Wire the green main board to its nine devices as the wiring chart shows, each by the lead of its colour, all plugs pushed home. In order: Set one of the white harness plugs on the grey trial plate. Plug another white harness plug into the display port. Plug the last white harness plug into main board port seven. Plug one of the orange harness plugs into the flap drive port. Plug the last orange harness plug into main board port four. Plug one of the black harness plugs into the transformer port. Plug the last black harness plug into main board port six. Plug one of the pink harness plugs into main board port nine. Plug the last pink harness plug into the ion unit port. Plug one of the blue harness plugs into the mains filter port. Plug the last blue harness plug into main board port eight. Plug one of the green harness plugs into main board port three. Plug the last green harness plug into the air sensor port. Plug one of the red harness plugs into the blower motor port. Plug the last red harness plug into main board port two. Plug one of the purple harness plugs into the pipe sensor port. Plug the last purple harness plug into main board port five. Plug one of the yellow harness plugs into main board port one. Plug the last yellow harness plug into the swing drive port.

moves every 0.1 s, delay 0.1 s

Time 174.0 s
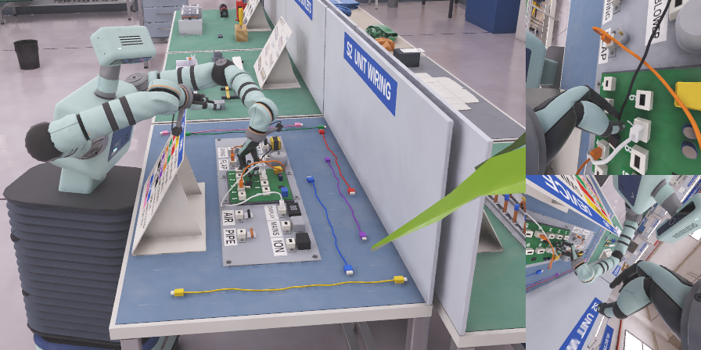C524 R470627640585531542455504589020t513517604i513562605m506537563e376629585 L492704701520591463584465458002t513470605i513450605m505463562e468639767

Lt500495500i501504500
Lt500495500i501505500
Lt500494500i501505500
Lt500493499i501506499
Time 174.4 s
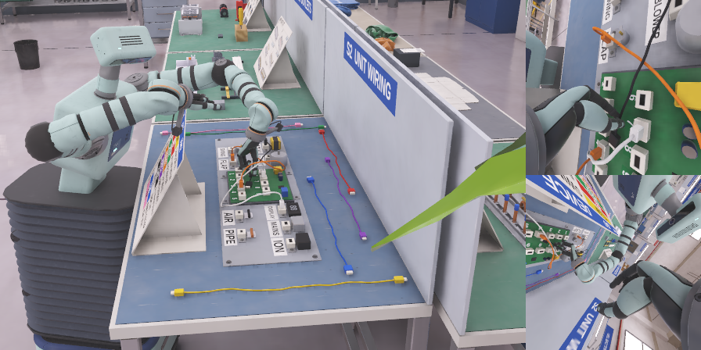C524 R470627640585531542455504589020t513517604i513562605m506537563e376629585 L492704701520591463584465458000t513467605i514453606m505463562e468639767

Lt500492499i501507498
Li501506498
Lt500489497i501511497
Lt501485495i502516495m500500497
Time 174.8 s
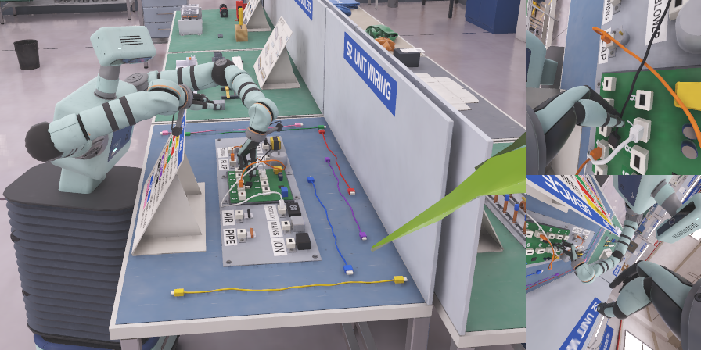C524 R470627640585531542455504589020t513517604i513562605m506537563e376629585 L492704701520591463584465458000t513465606i514452607m505463562e468639767

Lt501482494i503519493
hold
Lm500500497
hold
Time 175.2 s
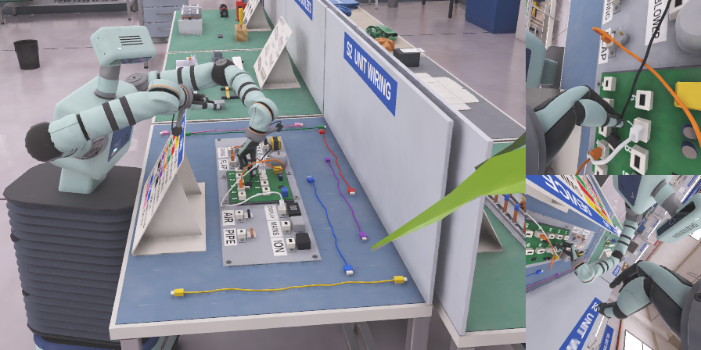C524 R470627640585531542455504589020t513517604i513562605m506537563e376629585 L492704701520591463584465458000t513466606i514455606m505463559e468639767

Lm500500497
hold
Li503516494m500500498
Lt501489496i502509496m500500501
Lt500501498i500498499m500499503
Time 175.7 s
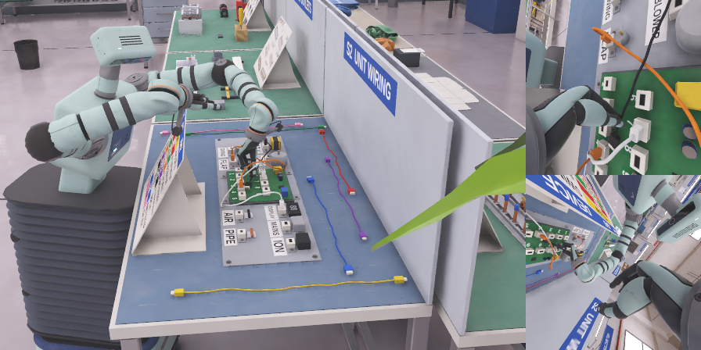C524 R470627640585531542455504589020t513517604i513562605m506537563e376629585 L492704701520591463584465458000t513466606i514455606m505463556e468639767

Lt500510499i499493499m500501506
Lt500509498i499494499m500501505
Lt500509498i499494499m500500502
Lt500503499i500497500m500500501
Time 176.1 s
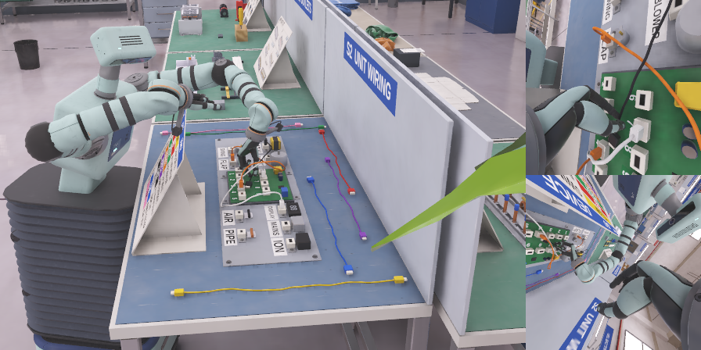C524 R470627640585531542455504589020t513517604i513562605m506537563e376629585 L492704701520591463584465458000t513470605i513451605m505463560e468639767

Lt500501500i500499500
Lt500499501
hold
L499499501i500501500
L499502500
L500504500
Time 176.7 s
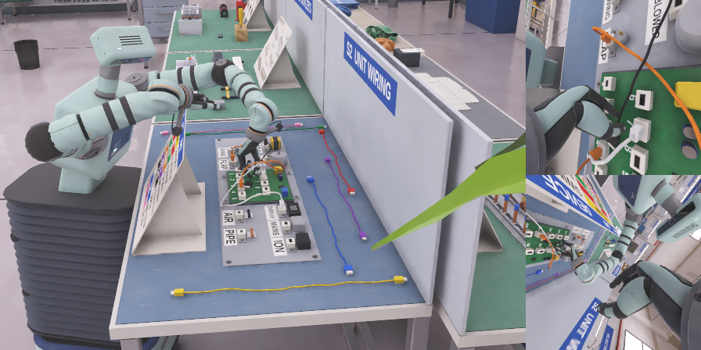C524 R470627640585531542455504589020t513517604i513562605m506537563e376629585 L492704701520591463584465458006t513474604i513447605m505463562e468639767

L500503500
L499502500
hold
hold
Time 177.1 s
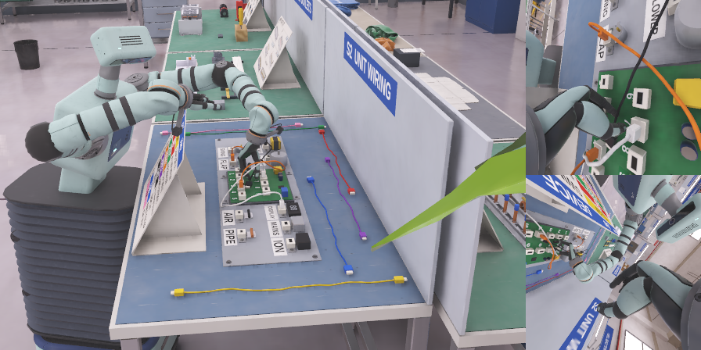C524 R470627640585531542455504589020t513517604i513562605m506537563e376629585 L492706701520591463584465458006t513474604i513448605m505463562e468641766

Lt500499500
Lt500495500i500504500
hold
Lt500495500
Lt500495500i501504500
Lt500496500i501504500
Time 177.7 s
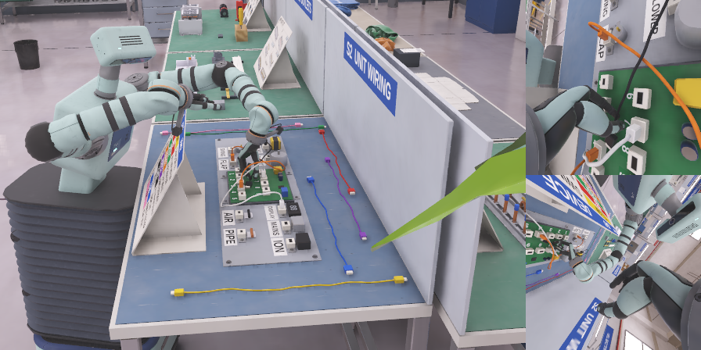C524 R470627640585531542455504589020t513517604i513562605m506537563e376629585 L492706701520591463584465458000t513469605i513451605m505463562e468641766

Lt500495500
Lt500495500i500504500
Lt500495500i500504500
Lt500494499i500505499
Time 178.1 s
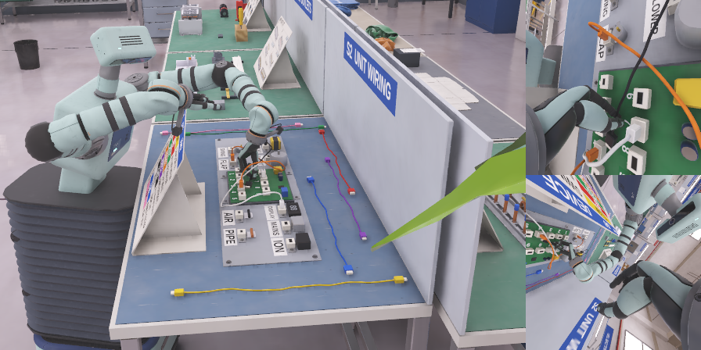C524 R470627640585531542455504589020t513517604i513562605m506537563e376629585 L492706701520591463584465458000t513465605i514454605m505463562e468641766

Li501506498
Li500504499
Lt501492497i501508497m500500499
Lt501488495i502512495m500500497
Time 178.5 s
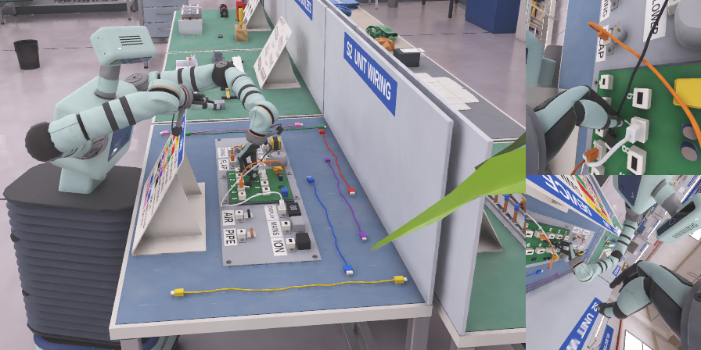C524 R470627640585531542455504589020t513517604i513562605m506537563e376629585 L492706701520591463584465458000t512464605i514455606m505463562e468641766

Lt502485494i503515494
Lm500500497
Li502513495m500500497
Lt503478490i504521490
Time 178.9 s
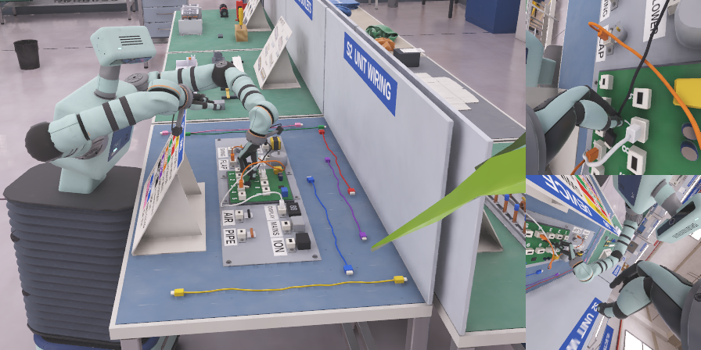C524 R470627640585531542455504589020t513517604i513562605m506537563e376629585 L492706701520591463584465458000t512464605i514457605m506463559e468641766

Lt504472486i506526485m500500497
L499498503
L500496506i506526485m500500498
L500494510m500500498
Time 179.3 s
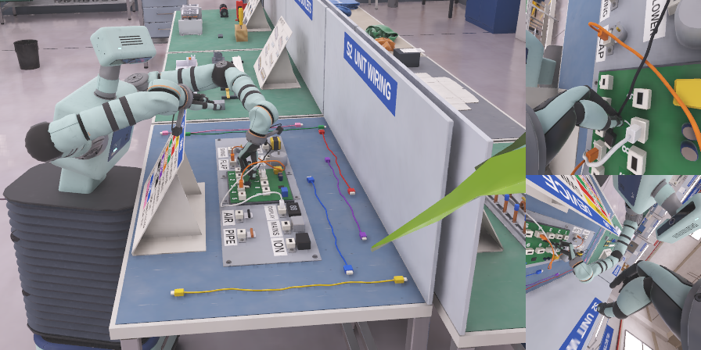C524 R470627640585531542455504589020t513517604i513562605m506537563e376629585 L492706701520591463584465458000t512463605i514457605m506463556e468641767

L500493513m500500498
L500493512m500499498
L499494510
L499496507
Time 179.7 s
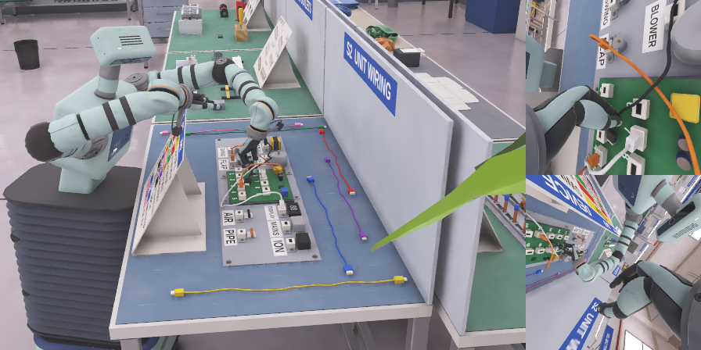C524 R470627640585531542455504589020t513517604i513562605m506537563e376629585 L493704705520591463583464458000t512463605i514457605m506463553e468639771

hold
hold
L499496501
L499484505
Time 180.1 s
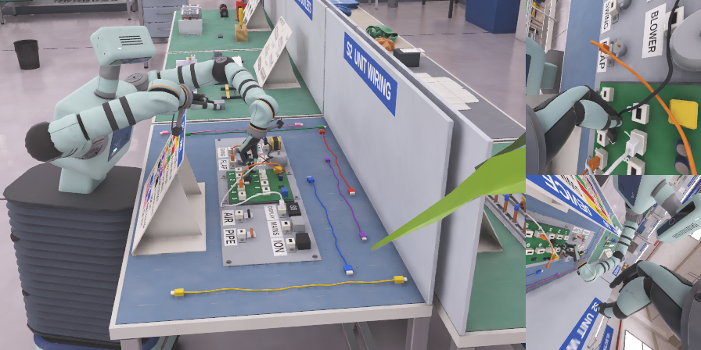C524 R470627640585531542455504589020t513517604i513562605m506537563e376629585 L493704707520591463584464458000t512463605i514457605m506462553e468638772

L497469509499499501500
L493454511496498503500
L488445511493499505500
L476446510490500507500
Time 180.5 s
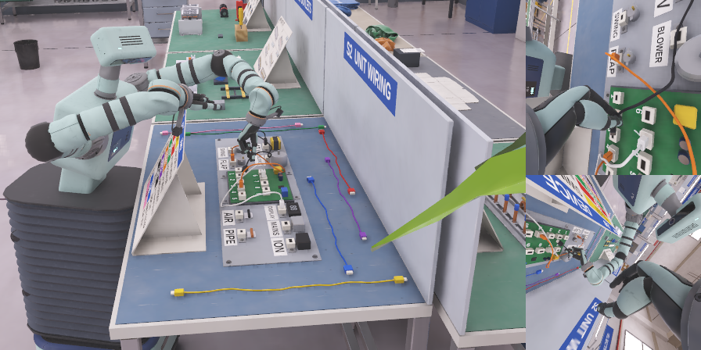C524 R470627640585531542455504589020t513517604i513562605m506537563e376629585 L492691709519590461585465460000t511463605i514457605m506462553e466632777

L464454510487502509500
L453470514489508509500
L445486517492514507500
L443502519498518507500e493500520
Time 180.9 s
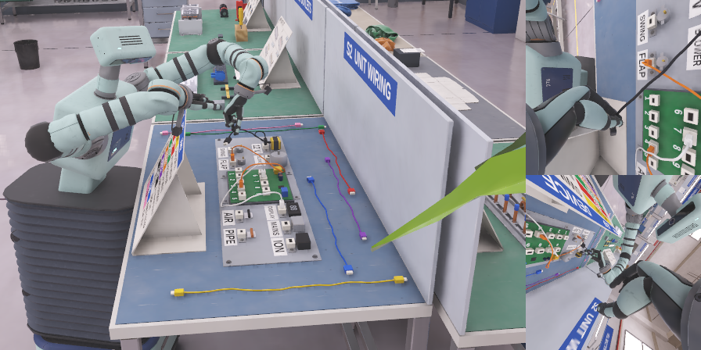C524 R470627640585531542455504589020t513517604i513562605m506537563e376629585 L477672714508584446587468462000t511463605i514457605m506462553e461627791

L445515519503521508500
L449527518506522510500
L454535516508521512500
L461543512509518514500
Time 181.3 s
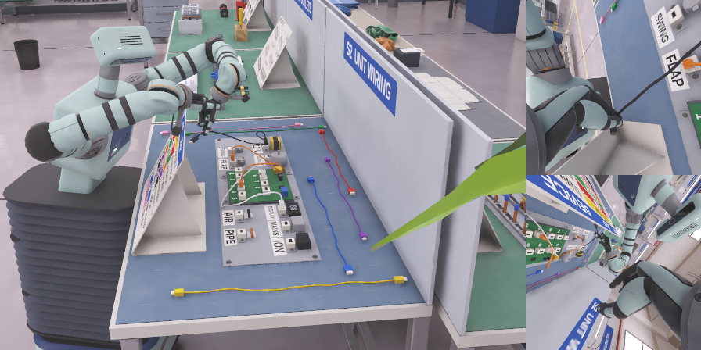C524 R470627640585531542455504589020t513517604i513562605m506537563e376629585 L453678721483584449575477438000t511463605i514457605m506462553e460628797

L468548508508515515500
L479542505505509510500
L489530503503504505500e507517488
L495516502501502502500
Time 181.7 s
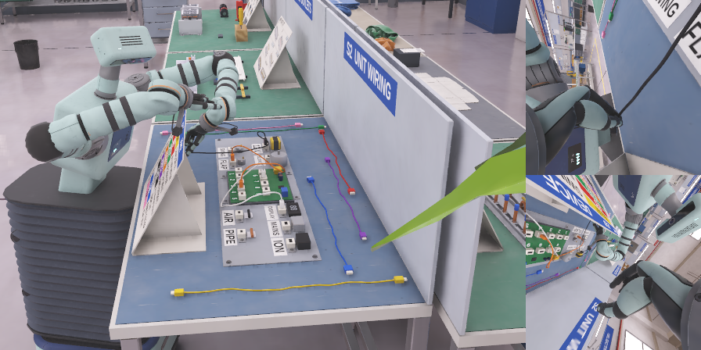C524 R470627640585531542455504589020t513517604i513562605m506537563e376629585 L439698725458583465562498421000t511463605i514457605m506462553e466640790

L497506501
L499501501500500500500
hold
hold
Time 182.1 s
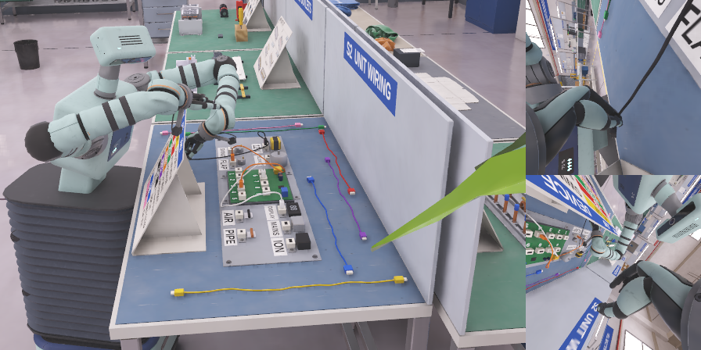C524 R470627640585531542455504589020t513517604i513562605m506537563e376629585 L437702725455583466560500420000t511463605i514457605m506462553e467642788

hold
hold
L499507501
L499515501
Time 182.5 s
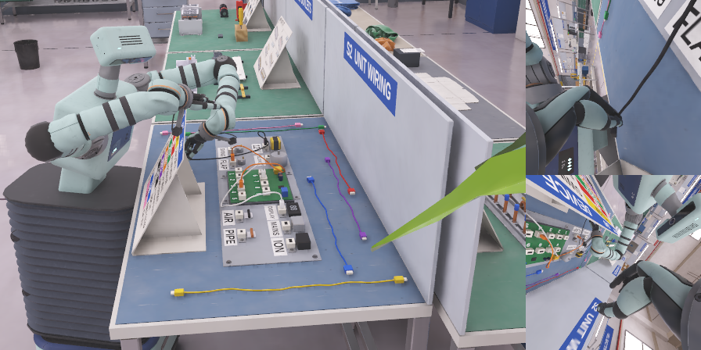C524 R470627640585531542455504589020t513517604i513562605m506537563e376629585 L437702725455583467560501420000t511463605i514457605m506462553e467642788

L500515502
L502511503
L503508503
L502506503
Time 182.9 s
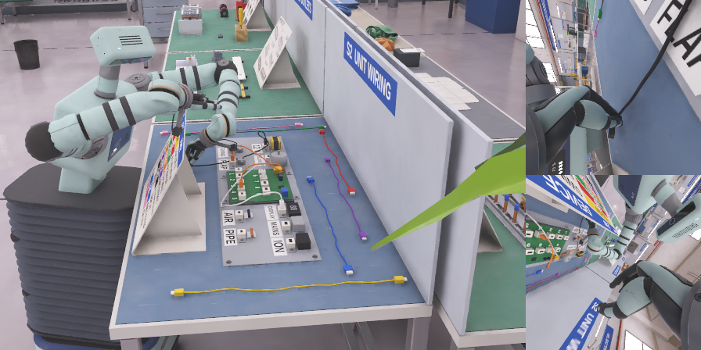C524 R470627640585531542455504589020t513517604i513562605m506537563e376629585 L438709726455583467560501420000t511463605i514457605m506462553e467645787

L500503503
hold
hold
hold
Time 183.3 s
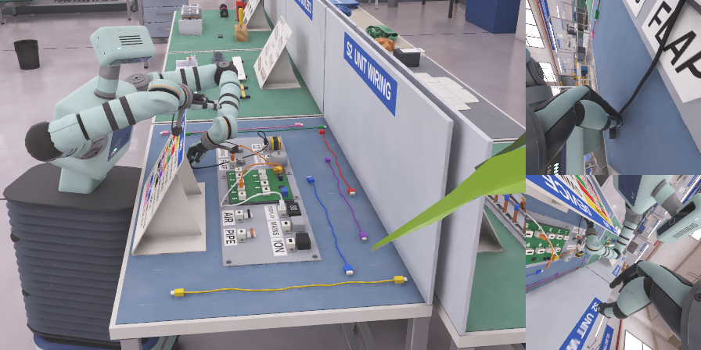C524 R470627640585531542455504589020t513517604i513562605m506537563e376629585 L439711727455583467561501420000t511463605i514457605m506462553e467646788

Lt504477488i504522488
L500499501t503494496i502506496m500501504
Lt501515500i499487500m500502507
L499499501t501523500i498480500m500500505
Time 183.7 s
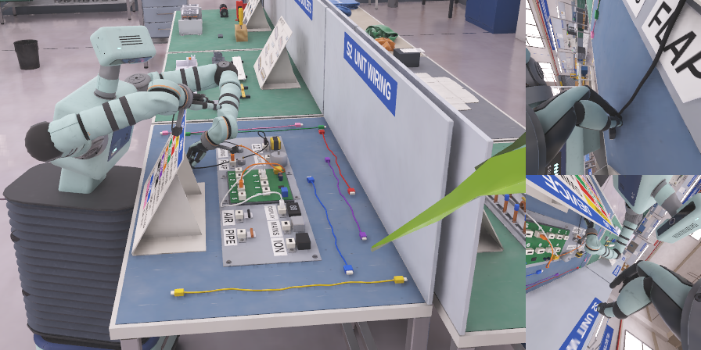C524 R470627640585531542455504589020t513517604i513562605m506537563e376629585 L439711727455583467561501420000t511463604i515457605m506462553e467646788

Lt501524500i497477500m500500505
Lt501513500i499487500m500500504
hold
Li500500501
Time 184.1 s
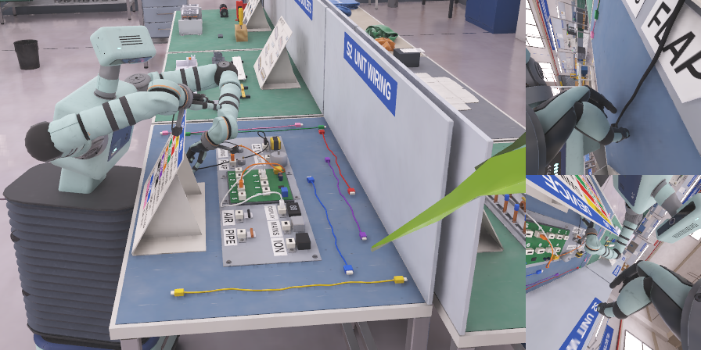C524 R470627640585531542455504589020t513517604i513562605m506537563e376629585 L439711727455583467561501420023t513485604i513436605m506463561e467646788

hold
Li500501500
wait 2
L499495501
L499489501
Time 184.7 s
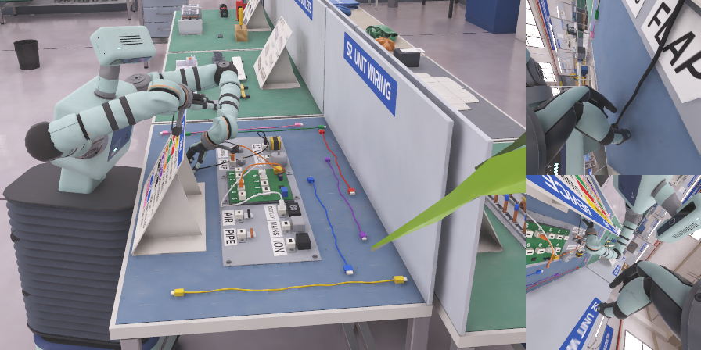C524 R470627640585531542455504589020t513517604i513562605m506537563e376629585 L439711727455583467561501420023t513485604i513437605m506464562e467646788

L499481501
L499473500
L499476500
L499488501
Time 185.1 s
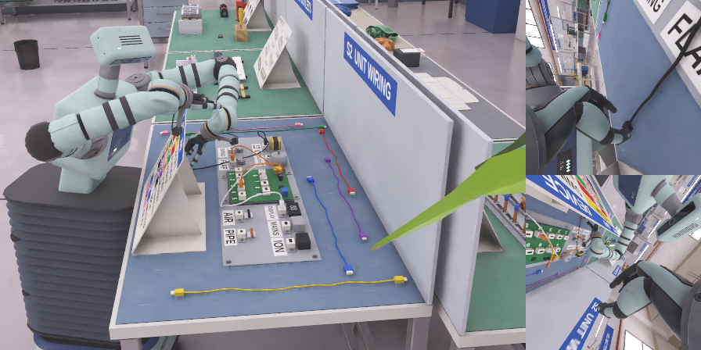C524 R470627640585531542455504589020t513517604i513562605m506537563e376629585 L439703726456583467561500420023t513485604i513437605m506464562e466642789

hold
hold
hold
hold
hold
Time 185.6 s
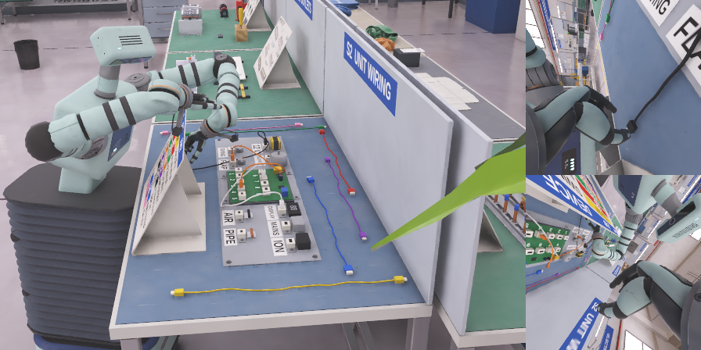C524 R470627640585531542455504589020t513517604i513562605m506537563e376629585 L439701726455583467561501420023t513485604i513437605m506464562e466641789

L499500501
hold
hold
hold
L498500499497506503500t500498500i500502500
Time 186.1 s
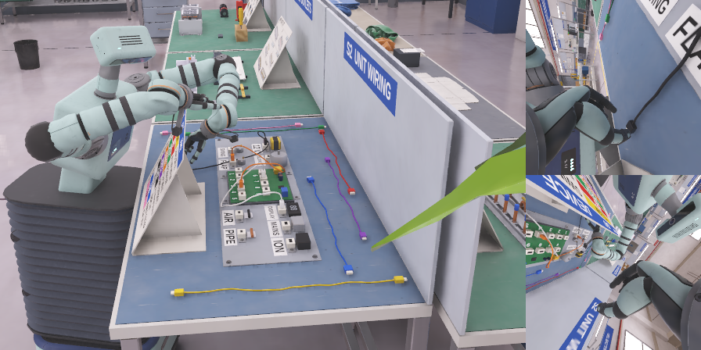C524 R470627640585531542455504589020t513517604i513562605m506537563e376629585 L439701726455583467560501420023t513485604i513437605m506464562e466641789

L495503497494512507500t500489498i501510498m500500499
L491510495494514509500t500497500i500502500m499500500
L488516493494513509500t500489498i501510498m500500498
L487518494496508505500t499504501i499496501m500500501
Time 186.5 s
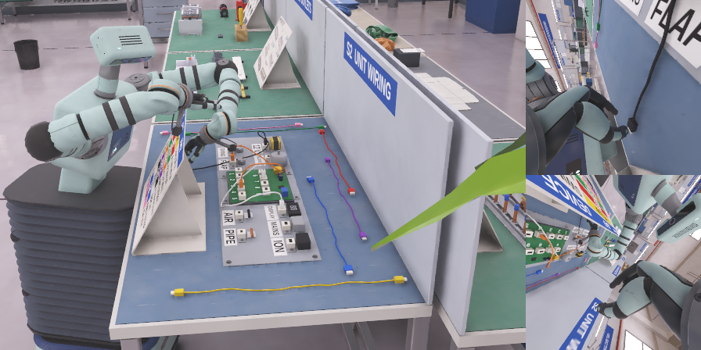C524 R470627640585531542455504589020t513517604i513562605m506537563e376629585 L436704724441575469546500411014t513480604i513442604m505464562e468644785

L488517496
L491513498t500506501
L494508499
L496503500500500500500
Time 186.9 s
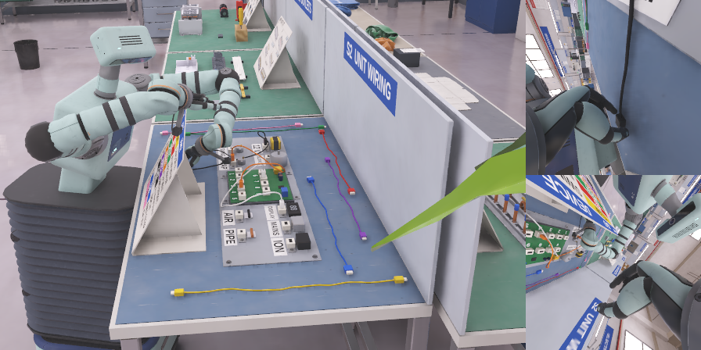C524 R470627640585531542455504589020t513517604i513562605m506537563e376629585 L432711722438573471542499409018t512482604i513439605m505464563e469651780

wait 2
Lt500497500i500502500
Lt500495500i500505500
hold
Lt501495500i501505500
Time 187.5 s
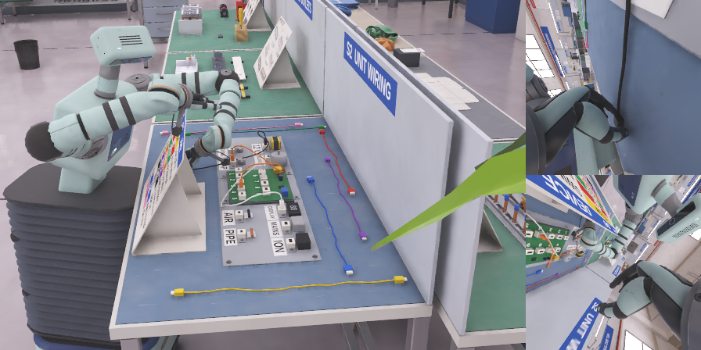C524 R470627640585531542455504589020t513517604i513562605m506537563e376629585 L431712722438572471542499409016t512480604i512440605m505464563e469651780

Lt501496500i501506500
Lt501496500i501506500
L500500500t501496500i501507500
Lt500496500i501508499
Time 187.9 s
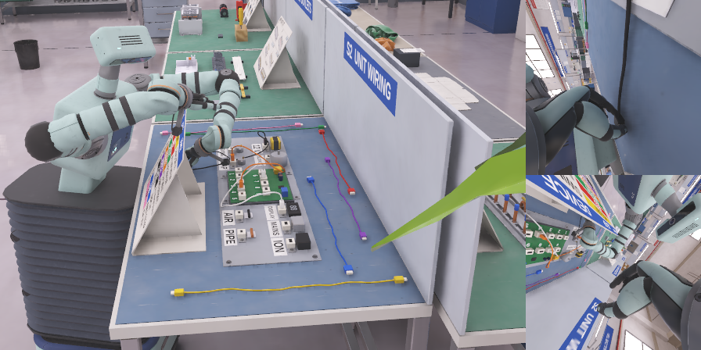C524 R470627640585531542455504589020t513517604i513562605m506537563e376629585 L431712722437572471542500409011t512476604i512442606m505464563e469651780

Lt500496500i501509499
Lt500495500i501510499
Lt501500500i501507499
Lt501495498i502510497m500500499
Lt501490496i502515495m500500497
